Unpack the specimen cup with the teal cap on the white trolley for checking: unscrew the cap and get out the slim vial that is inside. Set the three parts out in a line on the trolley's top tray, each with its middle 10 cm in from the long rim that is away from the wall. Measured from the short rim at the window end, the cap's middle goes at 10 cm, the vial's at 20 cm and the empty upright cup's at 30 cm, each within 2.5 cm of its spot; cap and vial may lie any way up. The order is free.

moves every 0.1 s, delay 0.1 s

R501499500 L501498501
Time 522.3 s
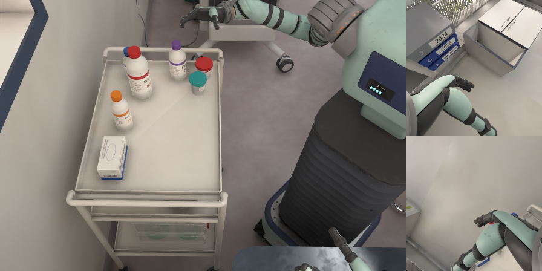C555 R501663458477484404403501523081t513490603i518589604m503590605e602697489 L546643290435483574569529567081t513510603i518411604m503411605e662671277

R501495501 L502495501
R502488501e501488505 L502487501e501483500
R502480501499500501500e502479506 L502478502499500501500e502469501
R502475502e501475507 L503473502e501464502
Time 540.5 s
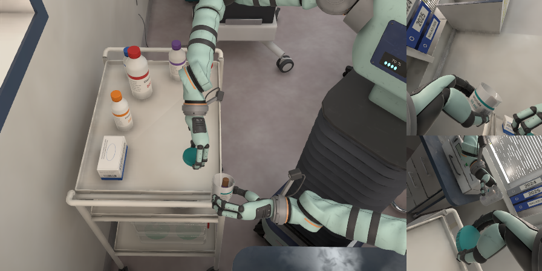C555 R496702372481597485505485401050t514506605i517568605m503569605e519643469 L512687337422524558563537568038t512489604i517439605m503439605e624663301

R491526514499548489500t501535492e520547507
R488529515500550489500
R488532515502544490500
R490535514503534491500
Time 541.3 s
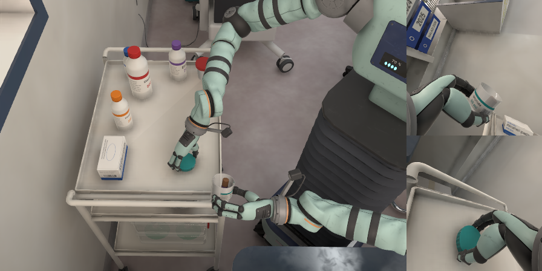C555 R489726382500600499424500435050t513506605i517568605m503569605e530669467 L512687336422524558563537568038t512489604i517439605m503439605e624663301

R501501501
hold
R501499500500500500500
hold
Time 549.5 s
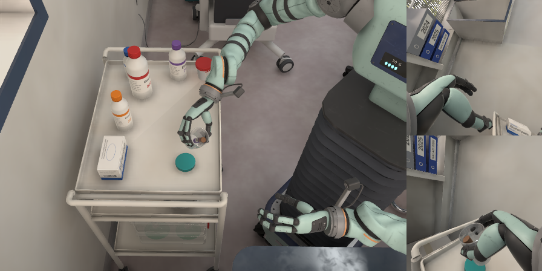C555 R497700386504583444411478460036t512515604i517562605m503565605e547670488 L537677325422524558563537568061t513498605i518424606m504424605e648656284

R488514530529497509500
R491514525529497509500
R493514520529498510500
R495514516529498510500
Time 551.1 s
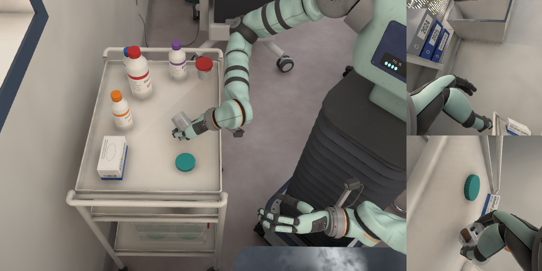C555 R489720408460564566419510442036t513515604i518562605m504565605e535676466 L537677325422524558563537568061t513498605i518424606m504424605e648656284

R503499498506500505500
R503499498506500505500
R503499499505500505500
R502499499503500503500
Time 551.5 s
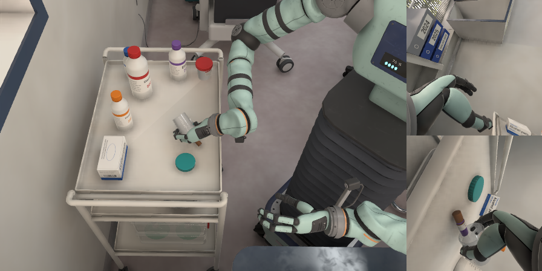C555 R489720408456554572418509443036t513515604i518562605m504565605e536679462 L537677325422524558563537568061t513498605i518424606m504424605e648656284

hold
R501498500
hold
R501498501
R496495506498500499500
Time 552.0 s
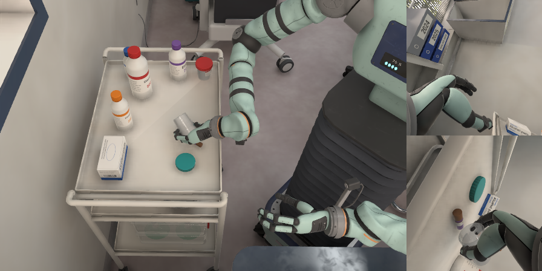C555 R490720407455551573418509443036t513515604i518562605m504565605e537680461 L537677325422524558563537568061t513498605i518424606m504424605e648656284

R491490513494500497500
R491486517485503496500e494481525
R494483519476508497500e499481531
R498484517472511499500
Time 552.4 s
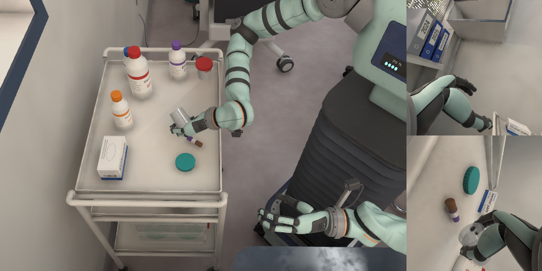C555 R487717412458561567417505444036t513515604i518562605m504565605e535675468 L537677325422524558563537568061t513498605i518424606m504424605e648656284

R501486514471512501500
R502489512471512501500
R502491512471511501500
R503493512471512501500e516492526
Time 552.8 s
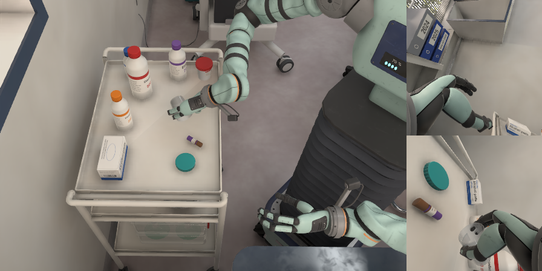C555 R487712417468586540409484462036t513515604i518562605m504565605e540670481 L537677325422524558563537568061t513498605i518424606m504424605e648656284

R503495512472512501500
R503497513472512501500
R504499513471511501500
R504500512471511501500
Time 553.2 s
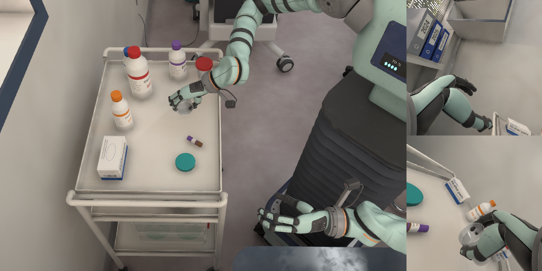C555 R488711422471596500405471493036t513515604i518562605m504565605e552667495 L537677325422524558563537568061t513498605i518424606m504424605e648656284

R504500512472512501500
R504501512472512501500e534509511
R504502512471512502500e536511507
R504502512471512502500
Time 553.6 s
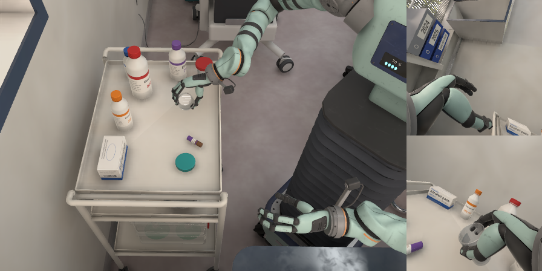C555 R489711426467589469406472520036t513515604i518562605m504565605e563669499 L537677325422524558563537568061t513498605i518424606m504424605e648656284

R505503512471512501500
R505506511471512501500
R504509511472512501500
R504513509476510501500
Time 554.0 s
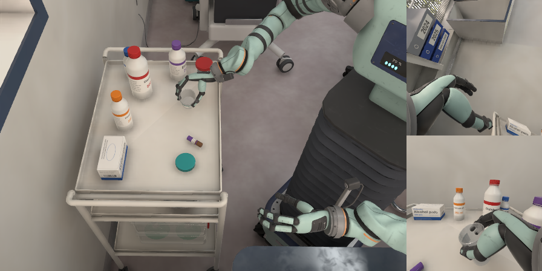C555 R490713430457567440413486547036t513515604i518562605m504565605e581677498 L537677325422524558563537568061t513498605i518424606m504424605e648656284

R503516506481508501500
R503511503489505501500
R502503501
Rt501530490m500490498
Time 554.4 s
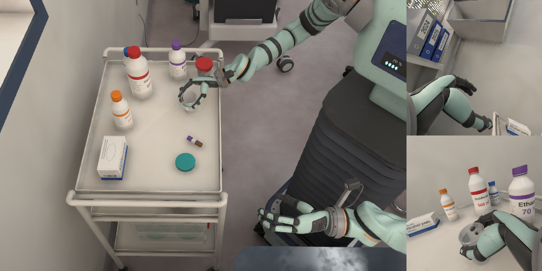C555 R491718433448547429419500559036t514515604i518562605m504565605e594686488 L537677325422524558563537568061t513498605i518424606m504424605e648656284

hold
R500499500500500500500
hold
hold
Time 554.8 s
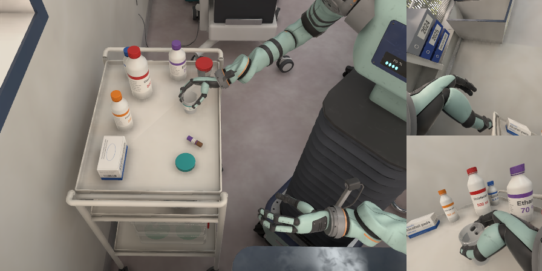C555 R491718433447546429420500559036t514516604i518562605m504565605e594686488 L537677325422524558563537568061t513498605i518424606m504424605e648656284

hold
Rt501528491
Rt500514497i499491498m500495499
Rt500499500i500500501m500500501
Ri500501500m500501500
Rt500499500i500501500m500502500
R501498500t500499500i500502500m500502500
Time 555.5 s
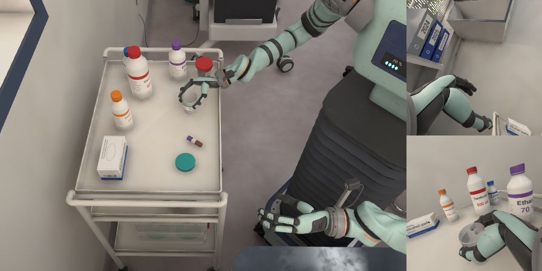C555 R491718433448547429420500559040t514513604i518564605m504567605e594686488 L537677325422524558563537568061t513498605i518424606m504424605e648656284

Rt500498500i500503500m500503500
Rt499491500i500509500m500509500
Rt499487500i500514500m500513500
Rt499489500
Rm500504500
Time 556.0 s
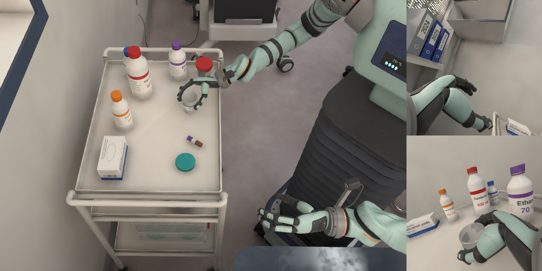C555 R491718433448547429419500559057t513505604i518573606m504576606e594686488 L537677325422524558563537568061t513498605i518424606m504424605e648656284

hold
hold
R501492501501499500500
R501483502503497501500
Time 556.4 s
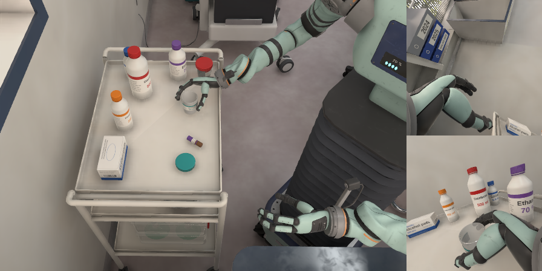C555 R491717433448547429419500559068t513499604i518579605m504580606e594685489 L537677325422524558563537568061t513498605i518424606m504424605e648656284

R502474500506494503500
R504467498510490504500
R505472491515485505500e474469529
R505484483519481507500e467470523
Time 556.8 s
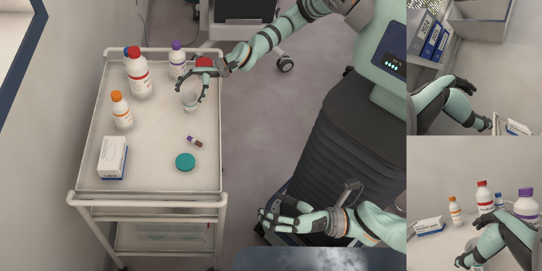C555 R492706431456556430412487545068t513499604i518579605m504580606e586675500 L537677325422524558563537568061t513498605i518424606m504424605e648656284

R505493479521479508500
R505496477522479508500
R505498477522478508500
R506499478522478507500
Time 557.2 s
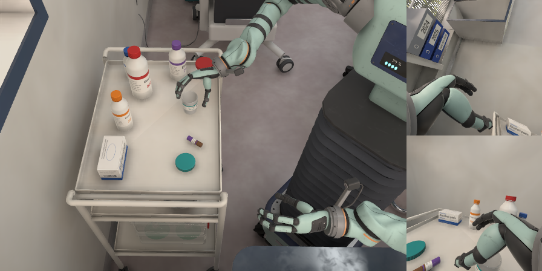C555 R494705423468572438406469512068t513499604i518579605m504580606e575666505 L537677325422524558563537568061t513498605i518424606m504424605e648656284

R507500478522478507500
R506501478522478508500e453467492
R506503478522479508500e453467487
R506505479522479507500
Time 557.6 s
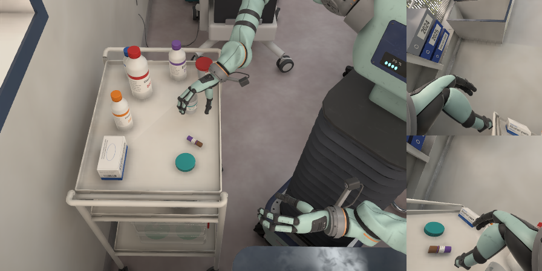C555 R497707412477589460415461464068t513499604i518579605m504580606e550650503 L537677325422524558563537568061t513498605i518424606m504424605e648655284

R507506480522478507500
R507507480522478507500
R506506483519481506500
R505505487515485505500
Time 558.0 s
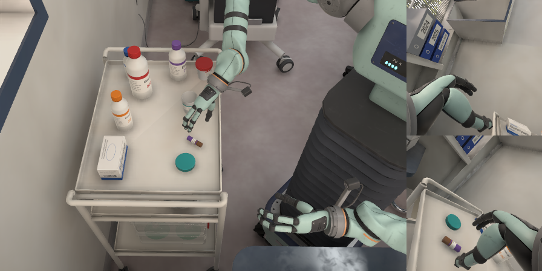C555 R499711405476595481434470431068t513499604i518579605m504580606e538643495 L537677325422524558563537568061t513498605i518424606m504424605e648656284

R504502492510491503500
hold
hold
hold
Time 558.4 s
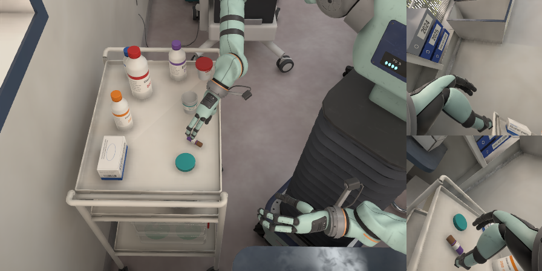C555 R500712403474596490443476421068t513499604i518579605m504580606e532640490 L537677325422524558563537568061t513498605i518424606m504424605e648655284

hold
R501499500
R500501499501499498500t500504500i499497500m500497500
R497507497503499492500t500510500i499491500m500492500
R493514496506500487500t500513500i500488500m500489500
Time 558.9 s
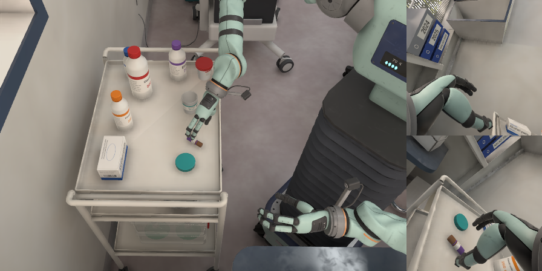C555 R499714402477597491443479421064t513501604i518578605m504578606e531640490 L537677325422524558563537568061t513498605i518424606m504424605e648655284

R491519496507501485500t500512500i500489500m500488500
R493520496506500485500t500511500i500489500m500488500
R496518498504500491500t500508499i500495499m500498499
R499513500t500499500i500498500m500498500
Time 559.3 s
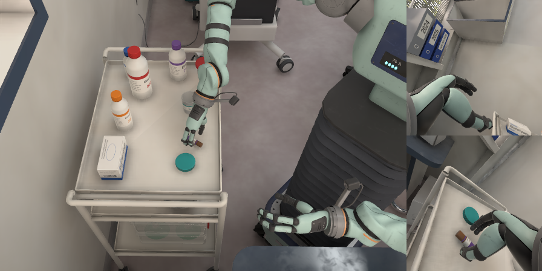C555 R496724401499600500440500420033t513517604i518562605m504563605e524640481 L537677325422524558563537568061t513498605i518424606m504424605e648655284

R502506500500500499500t500499500i500499500m500499500
R502501500t501509499i500492499m500494499
Rt500502500i500498500m500497500
Rt500506499i500497499m500497499
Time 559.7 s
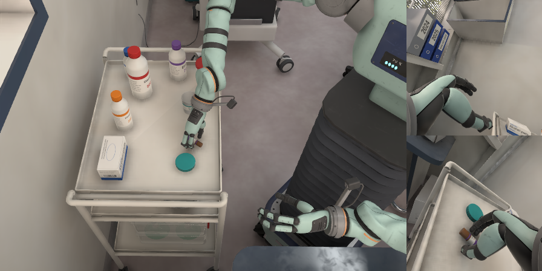C555 R496726401501600500440500420026t513521604i518558605m504560605e524642480 L537677325422524558563537568061t513498605i518424606m504424605e648655284

Rt499500501i500499501m500498501
Rt500502501i500497501m500496501
Rt500502501i500497501m500496501
Rt500505500i500494500m500494500
Rt500505500i500493500m500494500
